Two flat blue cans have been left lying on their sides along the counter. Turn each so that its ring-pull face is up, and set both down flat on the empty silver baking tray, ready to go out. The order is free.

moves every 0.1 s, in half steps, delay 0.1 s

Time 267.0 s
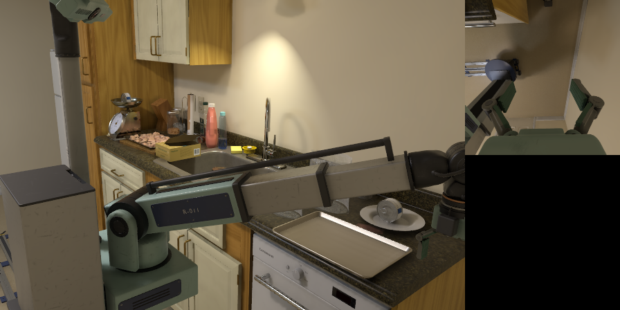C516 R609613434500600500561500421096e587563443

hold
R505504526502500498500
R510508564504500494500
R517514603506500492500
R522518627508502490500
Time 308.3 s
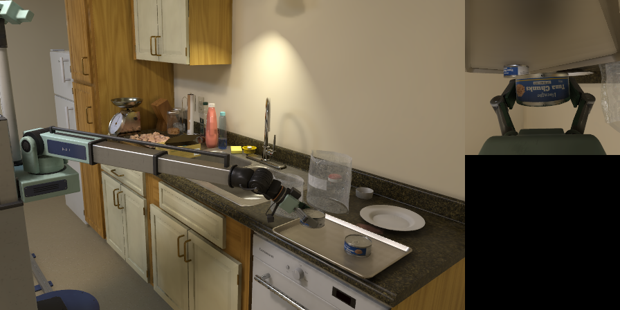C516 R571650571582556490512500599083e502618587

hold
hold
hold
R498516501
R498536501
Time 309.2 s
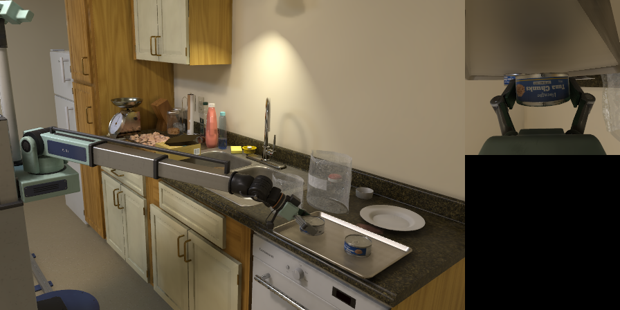C516 R571658571582556490513500599083e502625588

R500516500
hold
hold
R498504501500500500513
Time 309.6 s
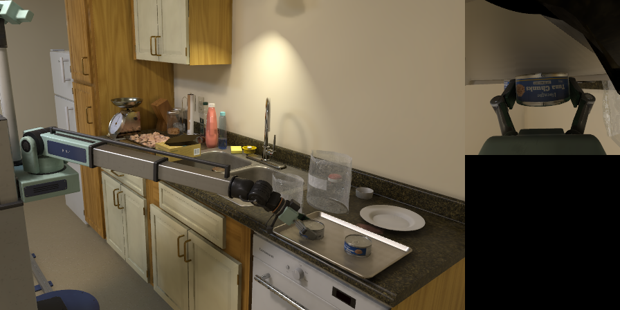C516 R571660571582556490513500599083e502627588

hold
R500504500
hold
R496488500
R489466501
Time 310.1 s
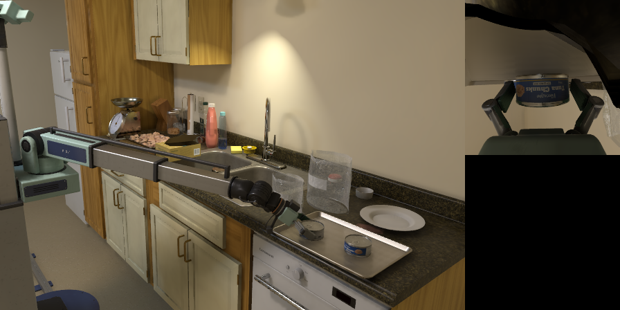C516 R571661571582556490513500599096e502627588

R477436503
R464410506
R454396507
R447390506
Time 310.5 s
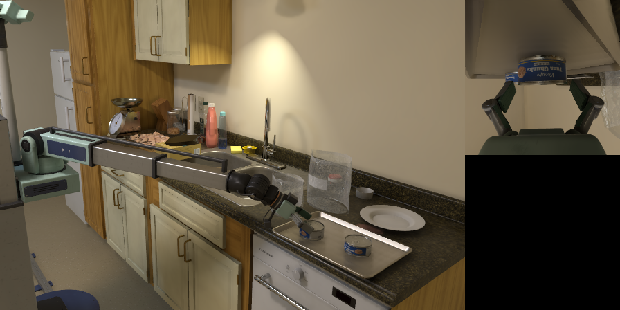C516 R567650572582556490513500599096e497616588

R447396508
R452406508
R464430506
R479460502
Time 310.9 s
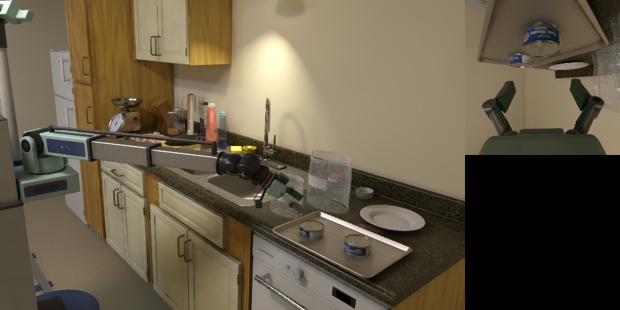C516 R559633573582556490513500599096e489601590

hold
hold
hold
hold
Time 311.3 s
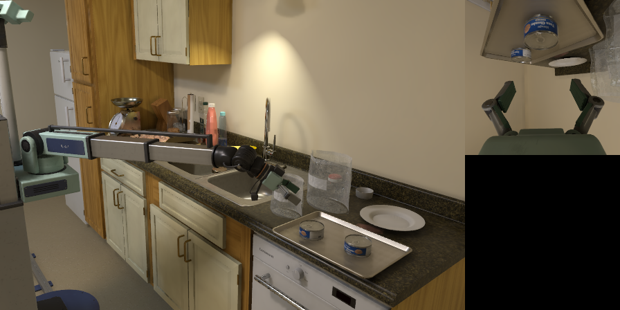C516 R557630573582556490513500599096e488599590

hold
hold
hold
hold
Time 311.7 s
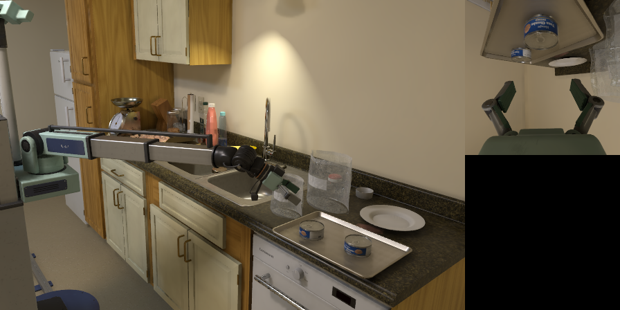C516 R557630573582556490513500599096e488599590

hold
hold
hold
hold
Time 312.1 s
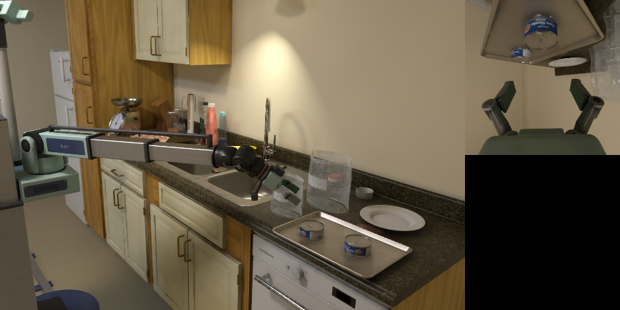C516 R557630573582556490513500599096e488599590

done
